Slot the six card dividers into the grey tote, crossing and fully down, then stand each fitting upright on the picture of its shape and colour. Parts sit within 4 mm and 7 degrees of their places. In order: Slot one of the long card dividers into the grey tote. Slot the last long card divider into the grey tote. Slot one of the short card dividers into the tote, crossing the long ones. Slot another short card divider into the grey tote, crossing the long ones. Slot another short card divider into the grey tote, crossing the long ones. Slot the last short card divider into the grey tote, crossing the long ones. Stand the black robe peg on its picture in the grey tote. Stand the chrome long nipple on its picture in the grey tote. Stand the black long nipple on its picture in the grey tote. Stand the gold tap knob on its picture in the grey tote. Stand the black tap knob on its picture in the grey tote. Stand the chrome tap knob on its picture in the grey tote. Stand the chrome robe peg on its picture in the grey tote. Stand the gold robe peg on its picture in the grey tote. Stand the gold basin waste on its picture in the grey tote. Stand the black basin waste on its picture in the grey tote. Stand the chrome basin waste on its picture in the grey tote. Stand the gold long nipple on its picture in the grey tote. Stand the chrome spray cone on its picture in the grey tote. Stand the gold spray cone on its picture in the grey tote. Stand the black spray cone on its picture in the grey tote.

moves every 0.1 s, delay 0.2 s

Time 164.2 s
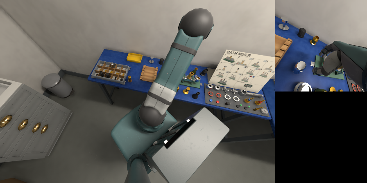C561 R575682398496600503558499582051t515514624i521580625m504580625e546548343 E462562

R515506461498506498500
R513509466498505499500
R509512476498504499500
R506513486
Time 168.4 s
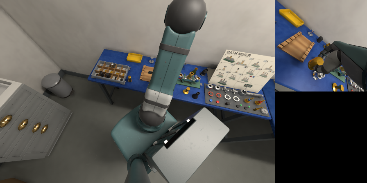C561 R545672386500600500534500594033t515522624i521570625m504571625e528535334 E462562

R442500519501485501500
R442500519500485501500
R441501519500485501500
R441500519500486501500
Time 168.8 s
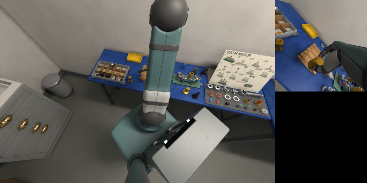C561 R519672395501600500508500600033t515522624i521570625m504571625e518536337 E462562

R442500519500486501500
R442500518501487501500
R442500518501488501500
R443501518500488501500
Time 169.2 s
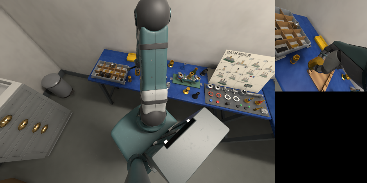C561 R496672403500600500487501599033t515522624i521570625m504571625e508538341 E462562

R444502518500489500500
R446503517500490501500
R449505516500491501500
R455509514500493501500
